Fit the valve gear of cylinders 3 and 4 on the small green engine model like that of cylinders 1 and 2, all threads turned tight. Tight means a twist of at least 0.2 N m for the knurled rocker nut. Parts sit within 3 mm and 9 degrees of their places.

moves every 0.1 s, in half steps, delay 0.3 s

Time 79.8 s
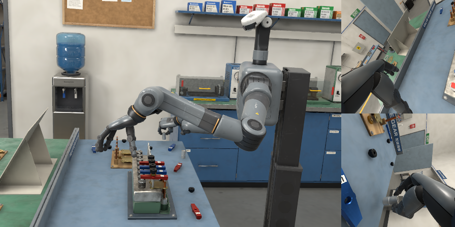C513 R497654816488575566402481504007t516529623i525561625m506544569r487540561e612628768 L460606579493599484592500462096t517513622i529394623m506393625r482393621e569585578

R506490394500462500500
R505492393500462500500m500500497r500501498
R504492394500462500500
R505492395500462500500
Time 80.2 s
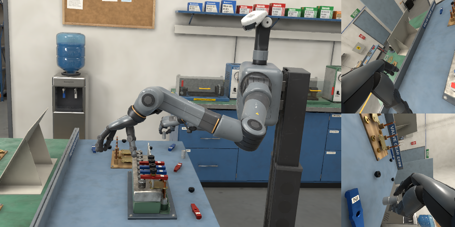C513 R497649797473574561404481482007t516529623i525561625m506544566r487541558e619626770 L460606579493599484592500462096t517513622i529394623m506393625r482393621e569585578

R505492395498462499500
R505492395497462501500
R504492394497462501500
R503492396500462500500
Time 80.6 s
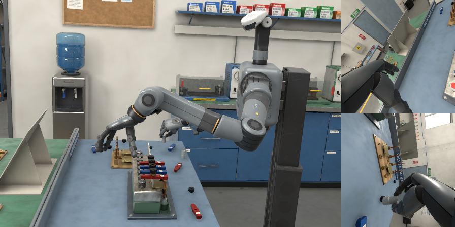C513 R497648774457574552413481455007t516529623i525561625m506544563r487542556e625624773 L460606579493599484592500462096t517513622i529394623m506393625r482393621e569585578

R503492396500462500500
R503490396498462499500
R503490396498462499500
R503492396500462500500
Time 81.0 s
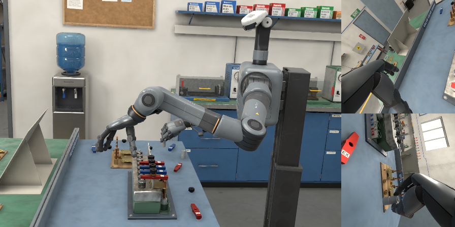C513 R497646751444574538428481433007t516529623i525561625m506544563r487542556e624622779 L460606579493599484592500462096t517513622i529394623m506393625r482393621e569585578

R502492398500462500500
R500490397498462499500
R500490397498462499500
R500492397498460499500
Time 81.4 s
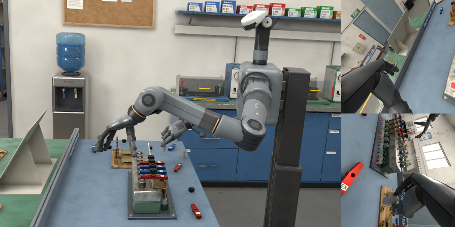C513 R498644727436574521450481415007t516529623i525561625m506544563r487542556e614622785 L460606579493599484592500462096t517513622i529394623m506393625r482393621e569585578

R500492397498460499500
R500490397500462500500
R497490398500462500500
R499490399498464499500
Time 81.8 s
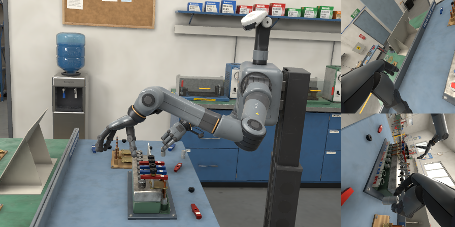C513 R498642704433574501476481405007t516529623i525561625m506544563r487542556e598622788 L460606579493599484592500462096t517513622i529394623m506393625r482393621e569585578

R497498411498468499500
R497514434498476499500
R493528461498484499500
R487536482
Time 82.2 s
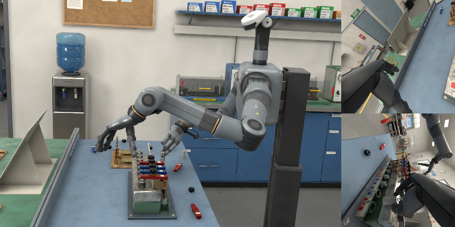C513 R498641681435575484503481402007t516529623i525561625m506544563r487542556e578620786 L460606579493599484592500462096t517513622i529394623m506393625r482393621e569585578

R485532495
R489522499
R494510499
R497504501
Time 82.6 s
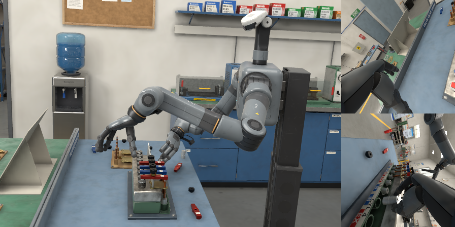C513 R496647673438575477512480403007t516529623i525561625m506544563r487542556e569618782 L460606579493599484592500462096t517513622i529394623m506393625r482393621e569585578

hold
hold
hold
R500500500
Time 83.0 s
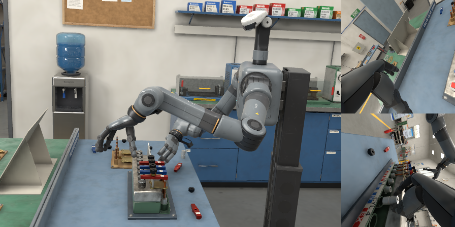C513 R495650673438575477512480403007t516529623i525561625m506544563r487542556e569618782 L460606579493599484592500462096t517513622i529394623m506393625r482393621e569585578

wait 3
R497504501497500501500
R495510502496500500500
R497514501
R500516500
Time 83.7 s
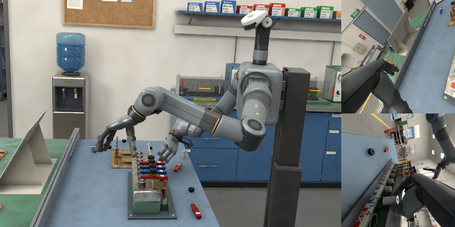C513 R494650673438575477512480403007t516529623i525561625m506544563r487542556e569618782 L460606579493599484592500462096t517513622i529394623m506393625r482393621e569585578

R500520500
R500526500
R500526500
R502518501
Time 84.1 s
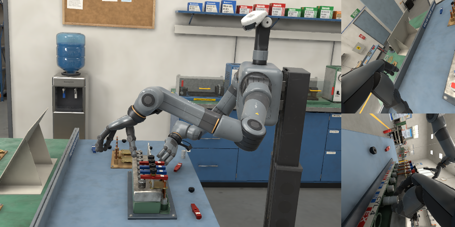C513 R494653673438574475512478403007t516529623i525561625m506544563r487542556e569618781 L460606579493599484592500462096t517513622i529394623m506393625r482393621e569585578

R502508501
hold
hold
Rt501505499i499495498
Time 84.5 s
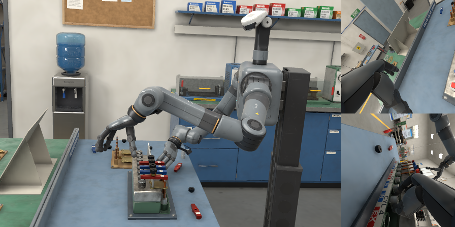C513 R494658673438574475512478403007t516529623i525561625m506544563r487542556e570619780 L460606579493599484592500462096t517513622i529394623m506393625r482393621e569585578

Rt501500500i500499500
Rt500499500i500501500
Rt500499500i500502500
R500500500t500498500i500502500
